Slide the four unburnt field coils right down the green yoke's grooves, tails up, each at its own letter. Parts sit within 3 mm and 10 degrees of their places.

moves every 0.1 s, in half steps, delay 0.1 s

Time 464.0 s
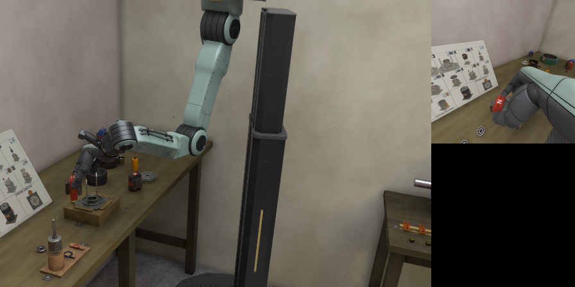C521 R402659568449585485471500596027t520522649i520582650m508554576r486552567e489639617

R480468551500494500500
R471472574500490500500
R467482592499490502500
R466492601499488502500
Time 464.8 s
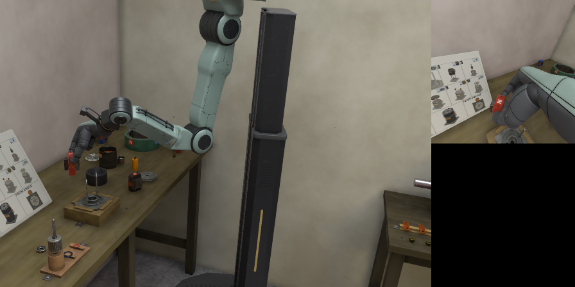C521 R390654604452585477457501590027t520522649i520582650m508554576r486552567e495645636

R482496609501488503500
R484496610501490503500
R488496608502490501500t506538489i501463486
R490496604502490501500
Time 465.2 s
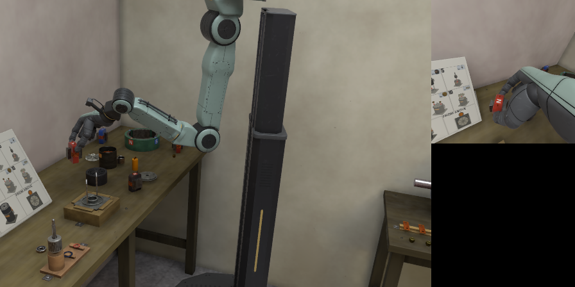C521 R385654628455585473449501586026t519523649i526583651m508554576r486552567e502646645

R492496603501492503500
R495496603499492502500
R499496600500492500500
R502496600502492501500
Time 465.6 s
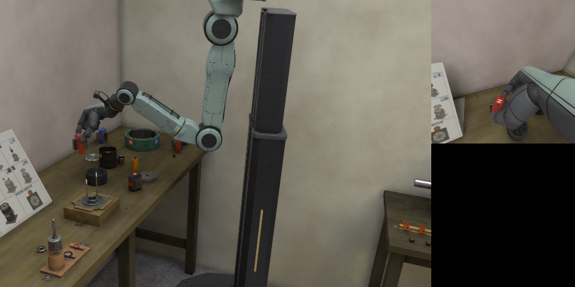C521 R384654651457585469442501582027t521523649i520583650m508554576r486552567e506646648

R505496599502490501500
R508496601502490501500
R510496602501492503500
R512498602500492500500
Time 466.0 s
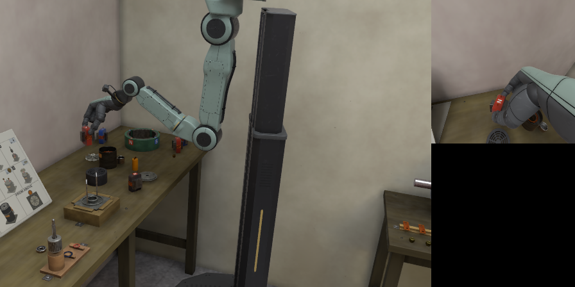C521 R385654673459585466436500577027t521523649i520583650m508554576r486552567e505646649

R517498602500492500500
R519498606502490501500
R525500607502490501500
R528500607500490500500
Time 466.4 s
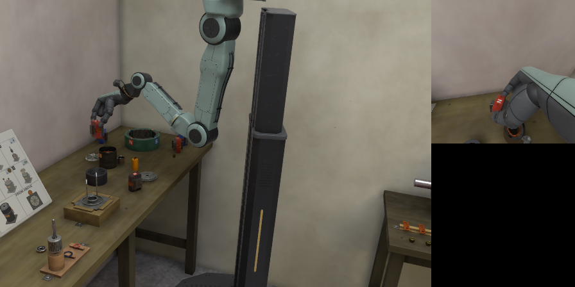C521 R389654696462585463430500571027t522523649i520583650m508554576r486552567e500646654

R531502606501490498500
R534502605503490499500t503538488i506464486
R535504604500490500500
R538506601500490500500
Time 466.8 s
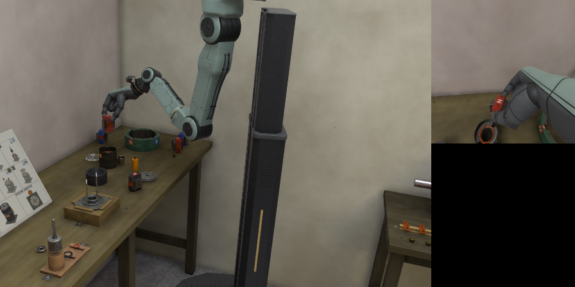C521 R396656720465585460424500565027t521523649i520583650m508554576r486552567e494644665

R544506600503490499500
R547510599501490498500
R548514598500490500500
R551518593500490500500
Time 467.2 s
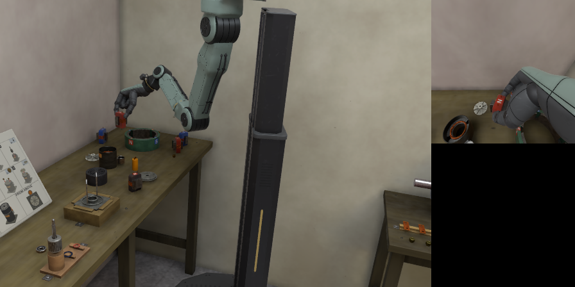C521 R404658739468585457420500560027t521523649i520583650m508554576r486552567e491640679

R550524587503490499500
R545532572503492499500
R536534553500494500500
R523528531501496498500
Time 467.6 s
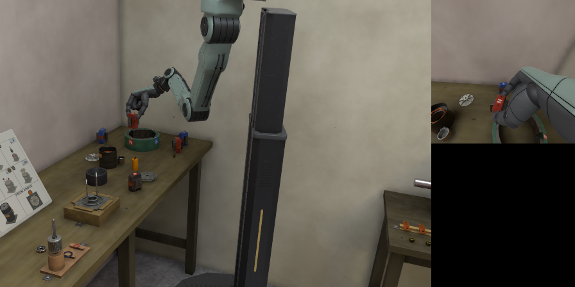C521 R416666760472585455415500553027t520523649i520583650m508554576r486552567e491634693

R512518515
R502508504
R500498500500500500500
hold
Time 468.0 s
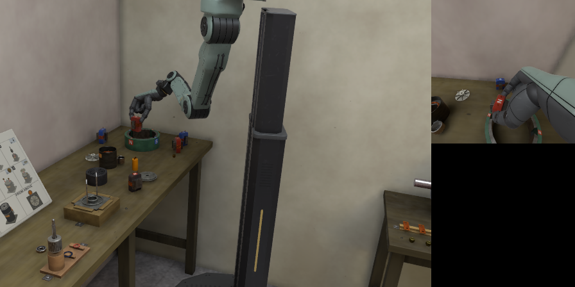C521 R418670763473585455414500551027t520523649i520583650m508554576r486552567e492632697

hold
R501502498502500501500
R501510498
R502520497501498503500
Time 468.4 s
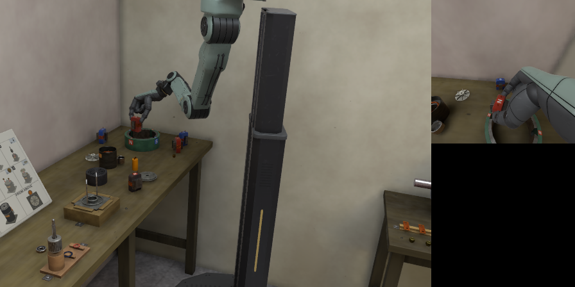C521 R418671763472585455414499551027t520523649i520583650m508554576r486552567e492632697

R502524497
R499526497
R499526497t503537489
R499520497
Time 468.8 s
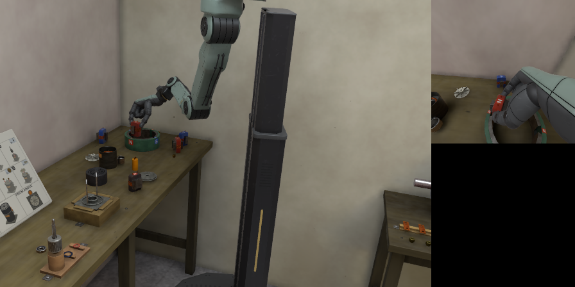C521 R417677762472585455414498550027t520523649i520583650m508554576r486552567e492633696

R501514498
R501510498
R501508498
R500510500
